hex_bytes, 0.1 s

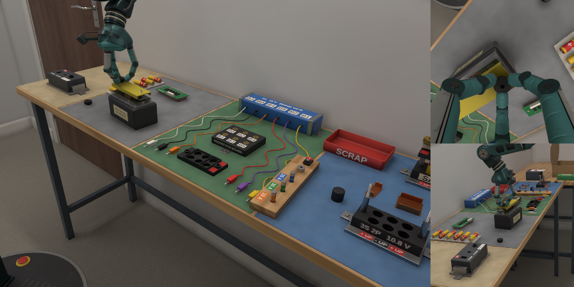R -284 347 1017, 2 100 6, 37 -6 93, 19, tips 0 -18 152, 15 9 152, -16 9 152. Base. Camera 1272, 1 49 87, 100 -2 0

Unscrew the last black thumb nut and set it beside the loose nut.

80080080080082556EF8A800800800800800800800800800800800800
